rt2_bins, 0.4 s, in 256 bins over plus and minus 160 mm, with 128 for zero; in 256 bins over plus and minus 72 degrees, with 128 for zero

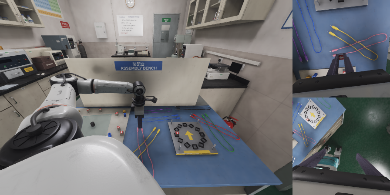R 335 -163 524, 0 0 -100, 0 -100 0, 128. L 351 449 95, -1 0 -100, -54 -84 1, 19. Base. Head 54 32. Camera 123 72 574, 50 68 -53, 81 -59 0

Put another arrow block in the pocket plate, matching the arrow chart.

0 128 128 128 128 128 128 0 192 73 128 129 128 127 255 128 128 128 128 128
